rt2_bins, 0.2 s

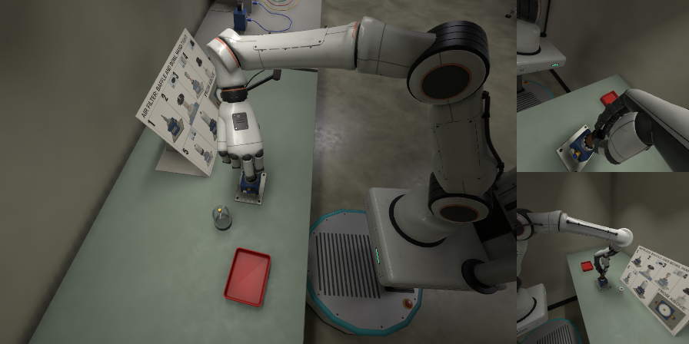R 577 -88 134, -1 1 -100, -24 97 1, 18, tips 22 46 177, 34 85 178, 9 87 179, -15 61 79, -31 59 72. Base. Camera 543 300 722, 2 -53 -85, -100 -5 1

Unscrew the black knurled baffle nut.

0 128 128 128 128 128 123 222 128 120 130 129 132 129 129 134 130 128 128 128 128 128 128 128 128 128
